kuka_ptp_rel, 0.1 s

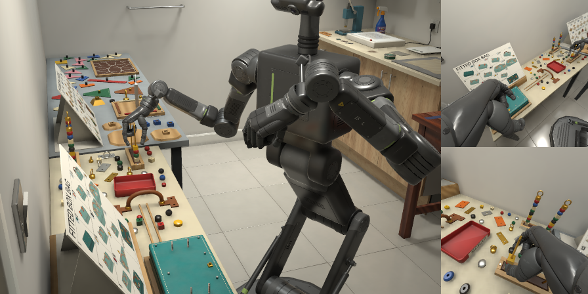R joints -16 28 58 109 62 -83 -1, 289 -539 103, 22 34 -92, 90 -42 6, 23, tips 15 20 124, 15 73 125, 6 44 73, -9 40 65, -21 40 58. L joints 75 52 -39 99 103 -91 14, 429 202 375, -27 -28 -92, -76 65 2, 29, tips 15 -16 124, 15 -78 125, 6 -44 74, -10 -41 66, -22 -39 59. Torso joints 344. Base. Camera 1232 872 826, -64 -65 -41, -71 70 1

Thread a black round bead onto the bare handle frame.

R: PTP_REL {A1 1.05, A2 1.92, A3 1.12, A4 1.21, A5 0.68, A6 -2.82, A7 2.29}
R: GRIP(29.2)
L: GRIP(29.5)
